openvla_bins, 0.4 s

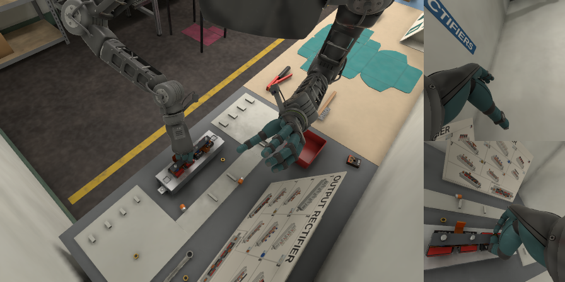R -86 52 854, -3 59 81, 32 77 -55, 3, tips 17 33 106, 18 57 108, 7 45 62, -10 43 56. L 81 21 493, -82 52 -21, -29 -7 96, 96, tips 15 12 123, 21 -106 124, 4 -106 125, -13 -107 122. Base. Camera 805, 3 -58 -81

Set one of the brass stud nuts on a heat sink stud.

128 129 129 128 128 128 0 128 128 128 128 128 128 128 128 128 128 128 128 128 128 128 128 128 128 255 128 128 128 128 128 128 128 128 128 128 128 128 128 128 128
